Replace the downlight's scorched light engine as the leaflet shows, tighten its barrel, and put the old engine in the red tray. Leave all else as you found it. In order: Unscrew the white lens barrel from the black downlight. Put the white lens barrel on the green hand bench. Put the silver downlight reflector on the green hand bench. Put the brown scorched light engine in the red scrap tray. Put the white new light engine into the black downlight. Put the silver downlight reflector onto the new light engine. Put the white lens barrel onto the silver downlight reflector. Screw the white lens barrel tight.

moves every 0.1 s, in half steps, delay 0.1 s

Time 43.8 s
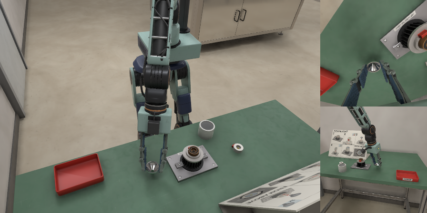C540 R499649356497594465600500493042e507522442

R500510500
R500512500
R500510500
R500506500
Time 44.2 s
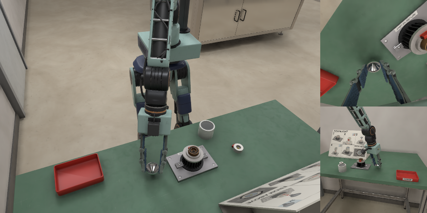C540 R499651356497594465600500493042e507523442

hold
hold
R500504500500500500515
hold
hold
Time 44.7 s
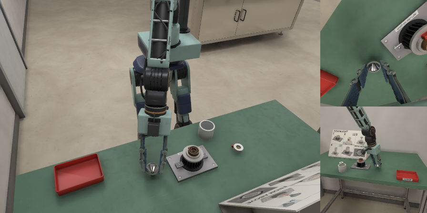C540 R499651356497594465600500493042e506523442

hold
hold
hold
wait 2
R500484500
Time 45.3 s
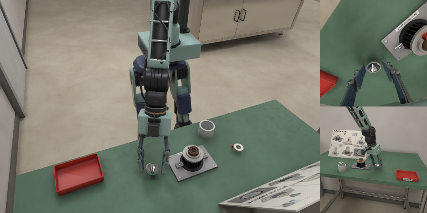C540 R499652356497594465600500493057e506523441

R500464502
R507444504502496500500
R518434508502492501500
R542430518502488501500
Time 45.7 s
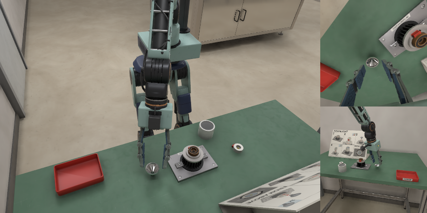C540 R501641357498594466600501496057e507517447

R569436530502486500497
R590452539500484500497
R600472545502484500500
R595494542502486500500
